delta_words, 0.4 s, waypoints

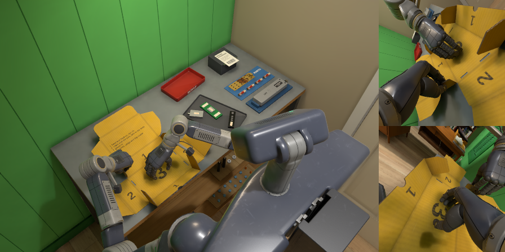R -125 1130 682, 0 100 0, -78 0 -62, 50, tips 15 15 124, 22 81 125, 4 79 125, -12 81 122, -28 83 109. L -275 1083 664, -21 95 23, -74 0 -67, 0, tips 14 -39 124, 20 -52 125, 4 -53 124, -13 -51 122, -28 -50 109. Base. Camera 1147, -1 77 64, 100 1 0

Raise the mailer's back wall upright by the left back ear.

R right 1 down 11 away 1 tipaway 0 open 4t500497501i499500501m499502500r500500500l500500500 L right 22 down 8 near 19 tipaway 10 tipleft 9t504478491i500512495m501504498r501505498l500500500 B500500500
